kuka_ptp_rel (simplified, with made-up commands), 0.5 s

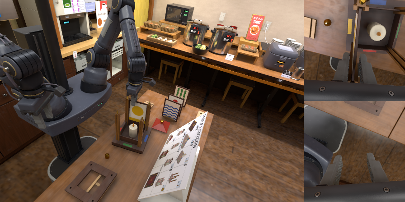R joints -1 -20 -3 129 -22 72 -21, 240 -282 312, 0 0 -100, 45 -89 -1, 42. L joints -21 27 1 113 -25 50 52, 387 97 214, 0 0 -100, 20 -98 0, 16. Torso joints 584. Base. Camera 733 -510 772, -30 74 -61, 89 45 11

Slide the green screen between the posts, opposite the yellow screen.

L: PTP_REL {A1 -0.38, A2 -1.65, A3 0.50, A4 -0.96, A5 0.87, A6 2.65, A7 -0.58}
L: GRIP(18.5)
